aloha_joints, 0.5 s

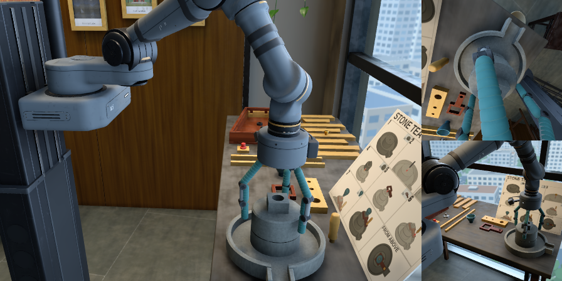R joints 7 22 54 93 -10 39 -19, 574 -214 92, 0 1 -100, -35 -94 0, 126. Torso joints 823. Base. Camera 480 -914 545, -7 93 -37, 100 7 0
[0.116, 0.387, 0.934, 1.623, -0.172, 0.687, -0.331, 0.99, 0.823, 0.000, 0.000, 0.000]

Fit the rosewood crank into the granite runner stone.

[0.125, 0.370, 0.815, 1.633, -0.209, 0.816, -0.358, 0.99, 0.823, 0.000, 0.000, 0.000]
